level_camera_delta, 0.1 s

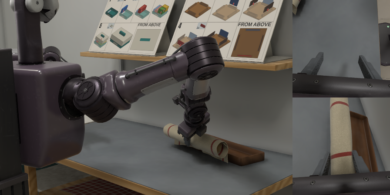R 149 451 1665, 3 70 72, 74 -50 45, 48. L -234 402 1807, 47 83 -30, -73 17 -66, 80. Base. Camera 521, -1 18 98, 100 4 0

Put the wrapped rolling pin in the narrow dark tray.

R524500515500500500482 L500500500 B500500500
